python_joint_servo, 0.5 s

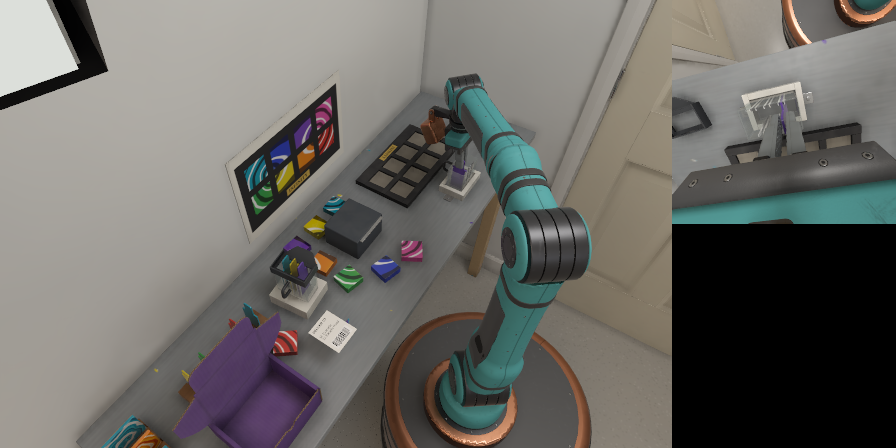R joints 107 -6 110 -5 81 -50, -105 -480 107, -7 10 -99, 83 56 0, 8. Base. Camera 519 373 1073, -18 -62 -77, -94 34 -5
arm.servo_j([1.863, -0.112, 1.922, -0.093, 1.408, -0.869])
arm.gripper.move(0.008)
base.move(0.000, 0.000, 0.000)

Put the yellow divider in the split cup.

arm.servo_j([1.789, -0.170, 1.834, -0.086, 1.561, -0.809])
arm.gripper.move(0.022)
